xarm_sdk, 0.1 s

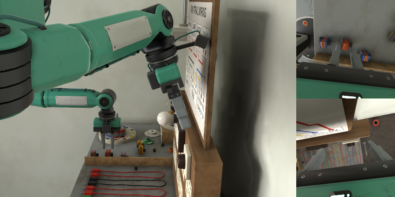R 573 -247 409, 35 0 -94, 0 -100 0, 110. L 322 301 61, 0 0 -100, 100 2 0, 25. Base. Camera 502 -928 653, -1 96 -30, 100 1 1
right.set_servo_cartesian([573.2, -247.3, 409.2, -179.9, -20.3, 0.0])
right.set_gripper_position(850)
left.set_servo_cartesian([322.4, 301.1, 61.1, 179.8, -0.1, 91.3])
left.set_gripper_position(195)
base.move(0.0, 0.0, 0.0)

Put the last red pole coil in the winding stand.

left.set_servo_cartesian([322.0, 301.2, 50.6, 179.8, -0.1, 91.2])
